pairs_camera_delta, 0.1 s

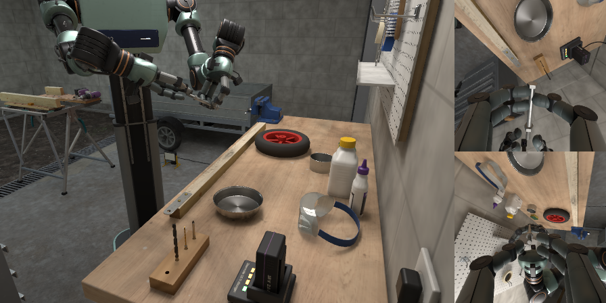R -116 -158 780, 78 28 56, -58 -2 81, 19, tips 0 -19 145, 12 18 146, -12 18 146. L -47 -123 830, -24 95 -18, 60 0 -80, 1, tips 0 11 129, 12 -7 130, -12 -7 130. Camera 1390, 0 -92 -38

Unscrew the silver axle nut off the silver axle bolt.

R: position x=+9 y=+4 z=+7 rotation rx=+0.1 ry=+0.0 rz=+0.1 grip=+1 thumb thumb_x=+0 thumb_y=+0 thumb_z=+0 index index_x=+0 index_y=+0 index_z=+0 middle middle_x=+0 middle_y=+0 middle_z=+0 | L: position x=+0 y=+0 z=+0 grip=-1 thumb thumb_x=+0 thumb_y=-13 thumb_z=-8 index index_x=+0 index_y=+13 index_z=-9 middle middle_x=+0 middle_y=+14 middle_z=-9
